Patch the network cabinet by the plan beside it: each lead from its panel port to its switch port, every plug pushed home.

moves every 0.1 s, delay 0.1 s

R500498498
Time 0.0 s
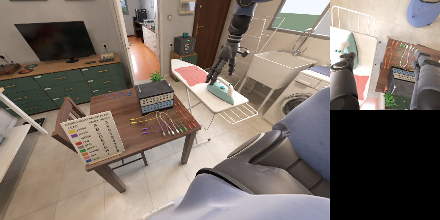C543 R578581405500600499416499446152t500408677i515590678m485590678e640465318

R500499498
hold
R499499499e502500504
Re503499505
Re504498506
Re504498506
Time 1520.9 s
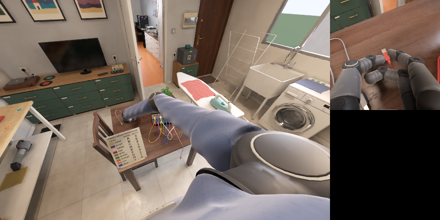C543 R407741479493564576598518494000t500489666i515515678m485475619e490607383

R501491498
R501491498
R500493497
hold
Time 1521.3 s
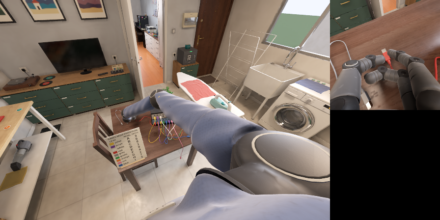C543 R407738479493564576598518494000t500489666i515515678m485475619e492605385

R500497498
hold
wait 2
R501496496500499500500
R503492494500498501500
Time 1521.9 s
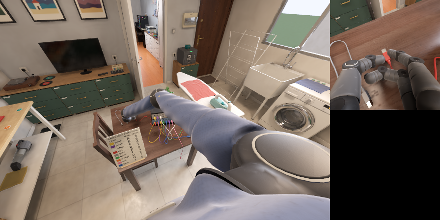C543 R407738479493565576598518494000t500489666i515515678m485475619e492604385

R506485490499496502500
R509479485499494502500
R511476481498492502500e539478521
R511473478498491502500e545479520
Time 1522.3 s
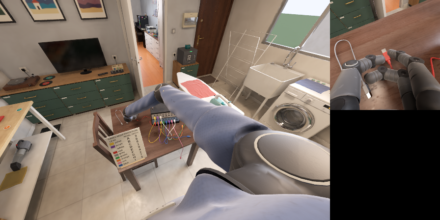C543 R410732473486565575598520501000t500489666i515515678m485475619e505594393

R514471478498491503500
R514473477498491503500e542479515
R515474477498492502500e545486512
R516475477499493501500
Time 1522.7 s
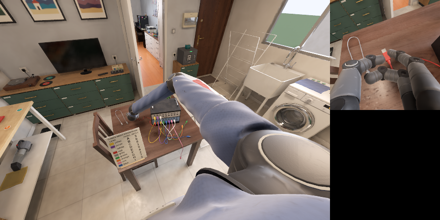C543 R416722464475566570596524512000t500489666i515515678m485475619e524585401

R517474478500495501500
R518475477500496501500
R519477476499496500500
R520477477
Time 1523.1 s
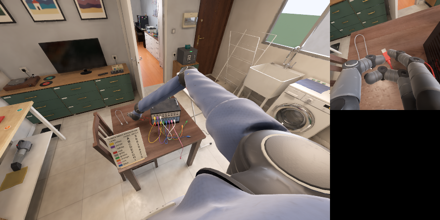C543 R423712455469566568595525519000t500489666i515515678m485475619e537576404

R520477477500497500500e537494502
R520478477500497500500e540500500
R522480477500497500500
R522480478500497500500
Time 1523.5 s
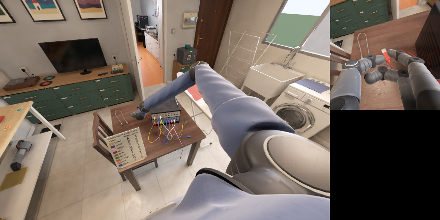C543 R432702446466567566594525523000t500489666i515515678m485475619e552572404

R524484477500499500500
R525485477500501500500
R528489478500502500500
R529491479500503500500
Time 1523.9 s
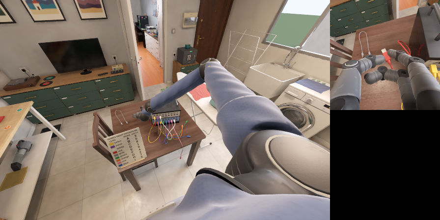C543 R442696436466567566594525523000t500489666i515515678m485475619e564568404

R530494479500504499500
R530494480500504499500
R530494480501504500500
R530495480501504500500e523500495
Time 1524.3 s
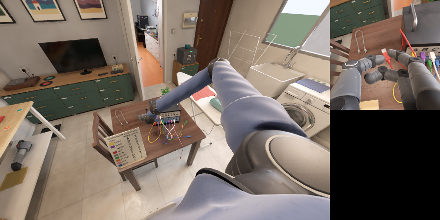C543 R455693428469567568595525519000t500489666i515515678m485475619e574568402

R531497481500505500500e522499496
R532497483500505500500
R533499486500506499500
R534501489500508499500
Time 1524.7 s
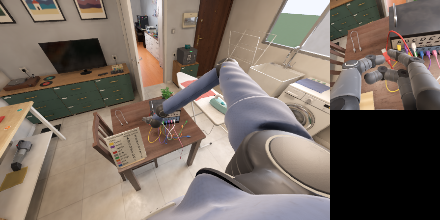C543 R469692421474567570596525512000t500489666i515515678m485475619e584569400

R534504492500510500500
R534506494500511500500
R534507497501511499500
R533508500501511499500
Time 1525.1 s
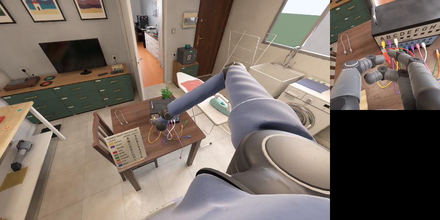C543 R483695419483567572597525499000t500489666i515515678m485475619e592575396

R533510502500510500500
R532512504500509500500
R531514506500507499500
R529516508500504499500
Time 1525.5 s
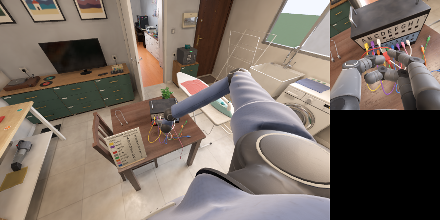C543 R498700421493567574596525486000t500489666i515515678m485475619e599579393

R526516513500504500500
R524516517500504501500
R516513523499502504500e512489496
R508509529499500506500e519495492
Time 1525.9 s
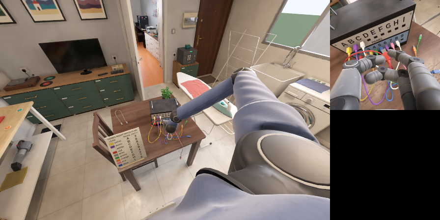C543 R509708427497567574595525480000t500489666i515515678m485475619e603575391

R501505529499500505500e517505491
R496503524
R494501517
R496500509500499501500
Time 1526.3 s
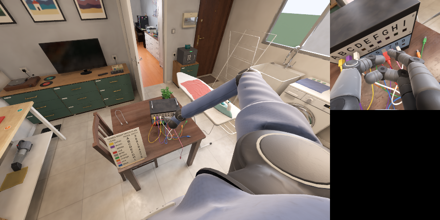C543 R508711439494568573593530479000t500489666i515515678m485475619e605577390

R498499503
R500498501
hold
hold
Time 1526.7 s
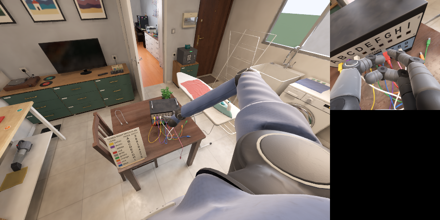C543 R508711441493568573593531480000t500489666i515515678m485475619e606577390

hold
R498498500
R498498502500501499500
R498498503500501498500
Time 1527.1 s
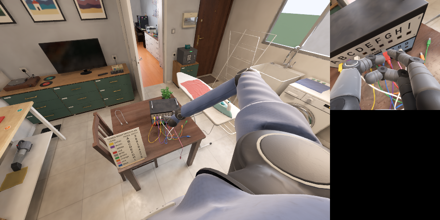C543 R508711442494568573593531479000t500489666i515515678m485475619e605577390

R498498503500501498500
R498498503501501498500
R498498502501501498500
R498498502500502498500
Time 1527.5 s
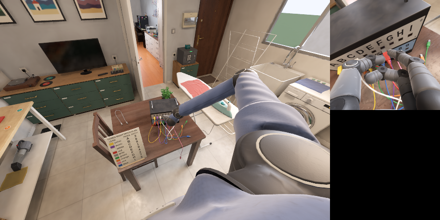C543 R507711444496568574594528479000t500489666i515515678m485475619e603578391

R498498503
R499498502500501499500
hold
hold
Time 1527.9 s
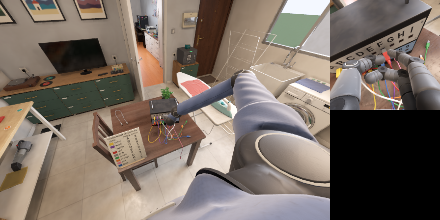C543 R507711445498568573593527477000t500489666i515515678m485475619e602579391

R499498499
R499498501
hold
R499499501
hold
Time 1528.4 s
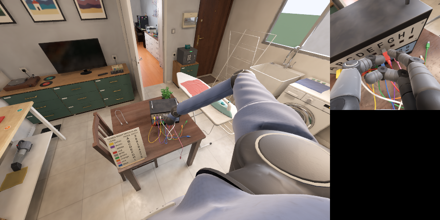C543 R507711445498568573593527477000t500489666i515515678m485475619e602579391

hold
hold
hold
R499498499
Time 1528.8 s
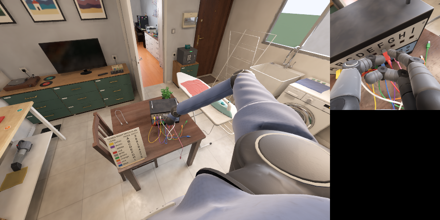C543 R507711446498568573594527477000t500489666i515515678m485475619e602579391

R499498500
R499498501
R499498501
R499498502
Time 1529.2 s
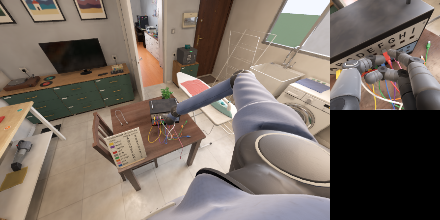C543 R507711446498568573594527477000t500489665i515515678m485475619e601579391

hold
hold
R500499501
hold
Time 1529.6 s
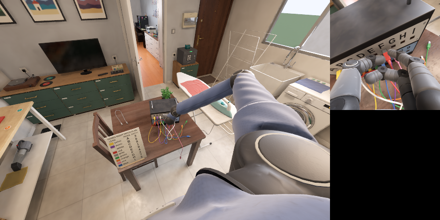C543 R506711446498568573594527477000t500490665i515516678m485475619e601579392

hold
hold
hold
R500498502
hold
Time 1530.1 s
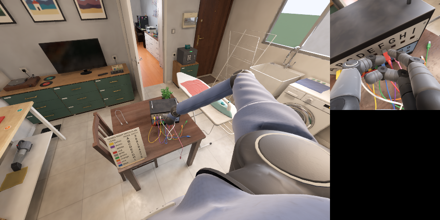C543 R506712446498568573594527477000t500490665i515516678m485475619e601579392

R500498503
hold
R499498503
hold
hold
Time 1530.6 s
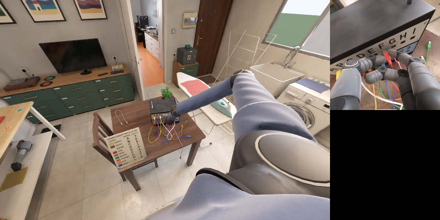C543 R506711447498568573594527477000t500490665i515516678m485475619e601579392

R500499503
hold
hold
hold
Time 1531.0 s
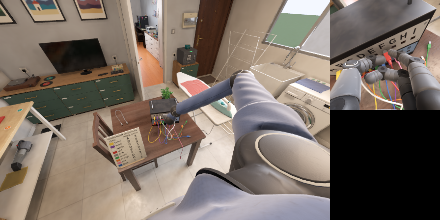C543 R506712447498568573594527477000t500491664i515517678m485475619e601579392

hold
R500498501
hold
hold
R501498500
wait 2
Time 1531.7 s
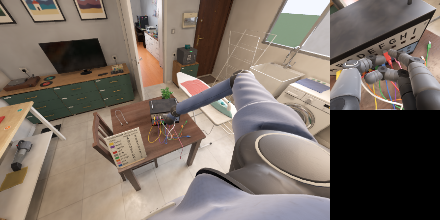C543 R506711447498568573594527477000t500490665i515516678m485475619e601579392

R500498501
hold
R500497501
hold
